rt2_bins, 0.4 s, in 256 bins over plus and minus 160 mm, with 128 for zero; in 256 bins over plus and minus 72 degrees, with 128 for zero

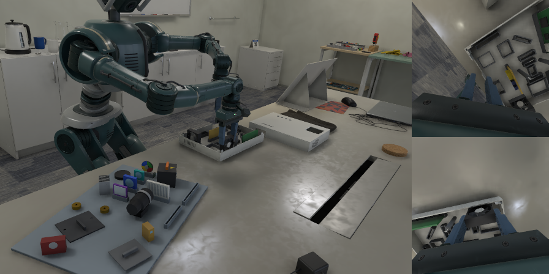R 510 -22 75, 1 0 -100, -41 -91 0, 59. L 403 212 109, 0 0 -100, 35 -94 0, 22. Base. Camera 738 -1168 578, -24 89 -40, 95 29 7

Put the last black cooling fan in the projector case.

0 128 128 120 128 128 128 126 128 128 128 128 128 128 203 128 128 128
